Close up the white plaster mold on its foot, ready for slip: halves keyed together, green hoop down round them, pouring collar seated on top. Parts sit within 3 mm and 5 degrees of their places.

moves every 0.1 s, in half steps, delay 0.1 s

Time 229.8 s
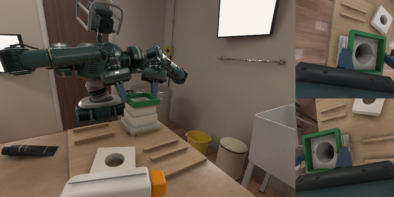C518 R478550393536587467417514446000e391511381 L508549408502586449410480462000e552537486

L488486497
R510494507
hold
hold
R509502509502498496500 L486502496496504503500
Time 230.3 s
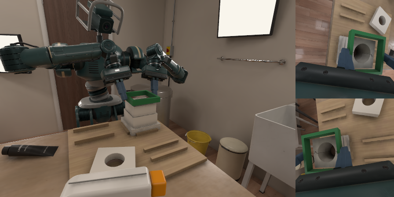C518 R478549393536587467417514446000e391511381 L508547408502586449410480462000e552536485

R507506510 L486506496
R507508510502498496500 L486508496
R509510509 L488510497
R510512507 L488512497
R509514509 L489514495
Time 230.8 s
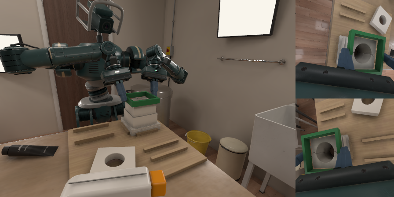C518 R478551393535587467417513446000e391512380 L508548408502586449410480462000e552537486

L489512495
R509502509
hold
hold
R510514507503496495500 L488512497499504502500
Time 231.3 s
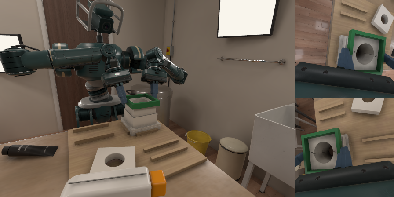C518 R478552393536587467417514446000e391513380 L508550408502586449410480462000e552538487

R510528507 L488526497
R508536506 L486534496
R510532507 L488534497
R509528509 L488530497
R509520509 L488520497
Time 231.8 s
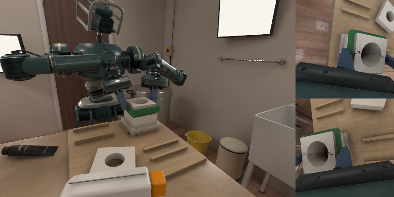C518 R478560393536587468417514446000e390517380 L508558408503586449410480462000e551541489

R507510508 L487510499
hold
hold
R489502490504498497500 L512496508
R472500469503500499500e458496496 L535490521
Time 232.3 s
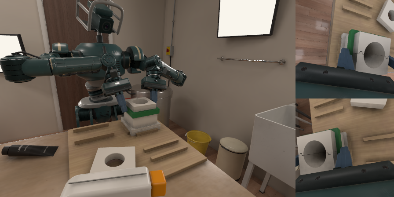C518 R477561393537587468417516446000e389518380 L509559408502586448409479463000e552542491

R470502437503510504500e460494497 L557486529
R481502414506520507540e483492499 L561482531500500500500
R488508397507526510540 L561470524505500503500
R489508391506526511540 L558458518514500504500
R488506388506526511540 L553456509517500506500
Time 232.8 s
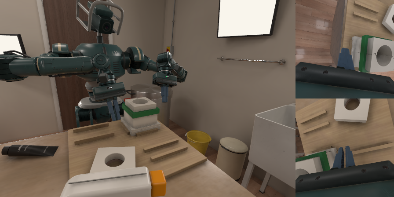C518 R472563370526591467409512461015e384517380 L524552415500588452410479463000e556536502

R488506388504528511538 L545470503517500506500
R490506389501528512500 L527486499511502505500
R490506394501528512500 L509496500
R491504410500524509500
R493502430499518506500
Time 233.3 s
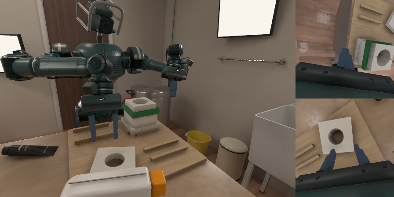C518 R470565343509594466401503484053e393516381 L530548415496591460410480462000e556533500

R495502463498510504500
hold
R500500500
R500500500
R499502497
R500518491499500502500
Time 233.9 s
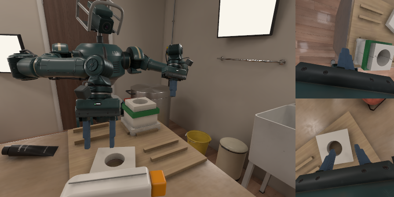C518 R469565338506594465401502489053e396516381 L529548415496591460410480462000e556533500

R499534484496502503500
R500544487
R501544494
R499542497
R500536500
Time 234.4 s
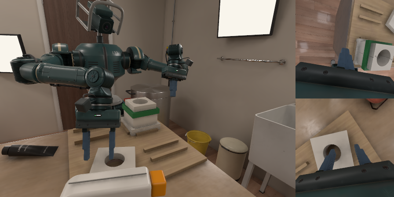C518 R469574335504593464401500490053e397521382 L529548415497591460410480462000e556533500

R500522500
hold
hold
R500500500500500500462
R500500500
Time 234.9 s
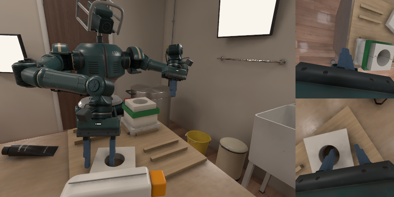C518 R469578335504593464401500490053e397522382 L529548415496591460410480462000e556533500

hold
hold
hold
hold
hold
hold
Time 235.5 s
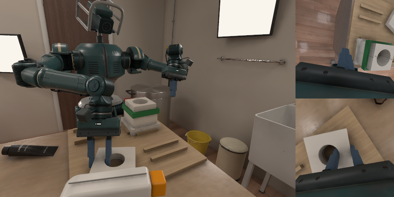C518 R469578335504593464401500490032e397522382 L529548415496591460410480462000e556533500

R501472503
R503442508500498500500
R508420526500492500500
R511420547500488500500
R518420561500484500500
